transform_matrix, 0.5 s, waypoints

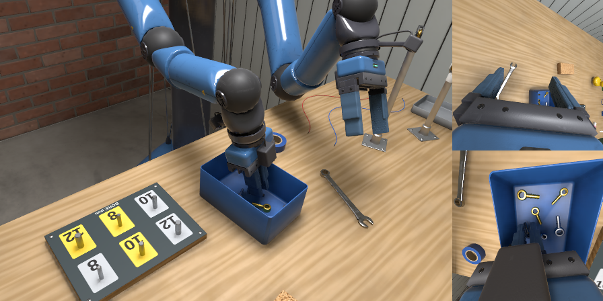R 656 147 35, 4 27 -96, 78 -62 -14, 13. L 662 327 190, 63 12 -77, 54 -78 32, 94. Camera 1185 14 548, -78 9 -62, 6 100 7
right matrix: 0.630 0.775 0.043 0.656 0.741 -0.617 0.266 0.147 0.233 -0.136 -0.963 0.035; gripper: 0.013
left matrix: 0.557 0.541 0.630 0.662 0.617 -0.777 0.122 0.327 0.555 0.321 -0.767 0.190; gripper: 0.094

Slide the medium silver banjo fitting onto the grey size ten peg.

right matrix: 0.563 0.824 0.059 0.656 0.808 -0.564 0.172 0.154 0.175 -0.049 -0.983 0.035
left matrix: 0.557 0.541 0.630 0.662 0.618 -0.777 0.121 0.327 0.555 0.322 -0.767 0.190
